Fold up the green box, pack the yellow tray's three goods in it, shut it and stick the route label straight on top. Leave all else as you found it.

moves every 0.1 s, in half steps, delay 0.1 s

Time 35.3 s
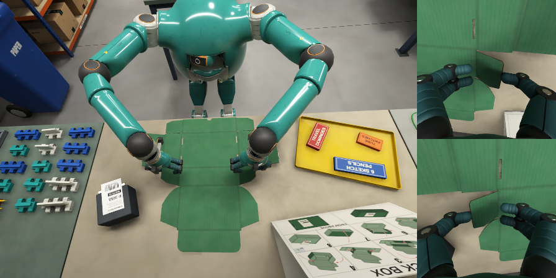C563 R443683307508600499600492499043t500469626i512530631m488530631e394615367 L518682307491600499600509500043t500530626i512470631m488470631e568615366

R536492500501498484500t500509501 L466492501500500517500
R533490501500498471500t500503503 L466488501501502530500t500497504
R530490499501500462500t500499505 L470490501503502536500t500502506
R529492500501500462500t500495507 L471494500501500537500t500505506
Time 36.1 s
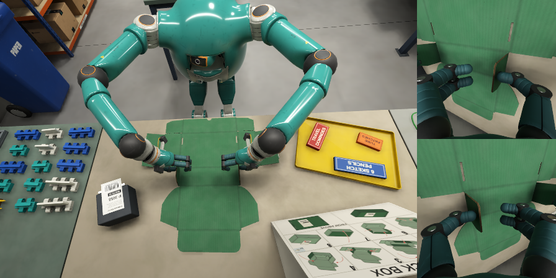C563 R456680307543590500590457500040t500473631i512530631m488530631e389621368 L505679307458591500591542500040t500528631i512470631m488470631e573620367

Rt500494501
Rt500496500 Lt500503500
Rt500499499 L500500500t500501499
Rt500500498 Lt500500498
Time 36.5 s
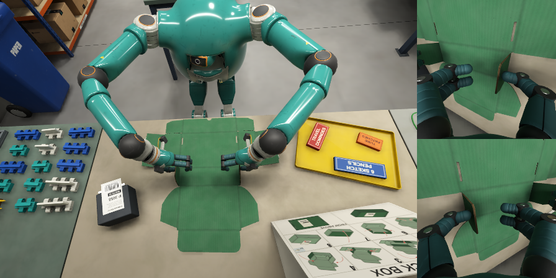C563 R457679307544590500590456500047t500466632i512530631m488530631e388622368 L505679307456590500590544500047t500534632i512470631m488470631e574621367

R500502500t500501498 Lt500499498
R500502500t500502498 Lt500498498
Lt500498499
Rt500503499 Lt500497499
hold
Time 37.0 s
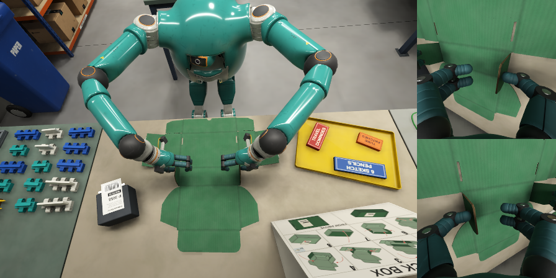C563 R457680307544590500590456500046t500467630i512530631m488530631e388622368 L505679307456590500590544500046t500533630i512470631m488470631e574621368

hold
Rt500502500 Lt500498500
R506502499499500497500t500502500 L494504501499500502500
R523510501500500490500t500502500 L477512502499500512500e498508496
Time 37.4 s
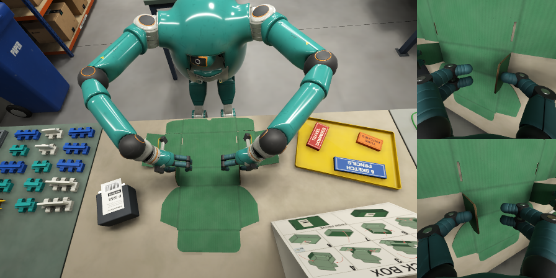C563 R457680307544590500590456500044t500468630i512530631m488530631e388622368 L505679307456590500590544500044t500531629i512470631m488470631e574621368

R539520500500500483500 L461520500499500519500
R542528499500500478500e506528494 L460528499501500520500
R534530499501500481500e504528498 L464530500501500520500t500499501
R524530500500500486500 L476530500500500514500
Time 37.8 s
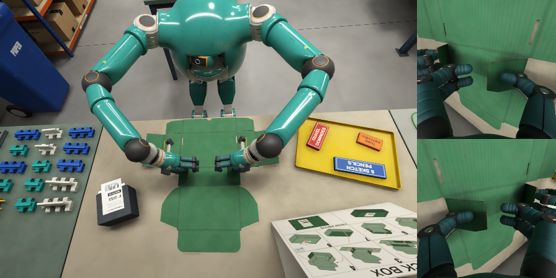C563 R465684307555584500584445500043t500470629i512530631m488530631e389626367 L497683307445584500584555500043t500530629i512470631m488470631e573625367

R518528502500500490500 L483528500500500510500t500500501
R512518501 L487520501
R509516501499500497500t500499501 L492516502
R506512499 L496512499t500501500
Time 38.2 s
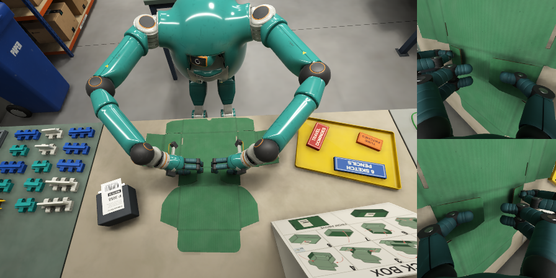C563 R468688307560580500580440500043t500470629i512530631m488530631e389632367 L493688307440580500580560500043t500530630i512470631m488470631e573630366

R504512501
R504514501 L498512499
R503508499502500501500t500499501 L500504500500500500500
R491474499502500511500 L511470498500500490500t500502501
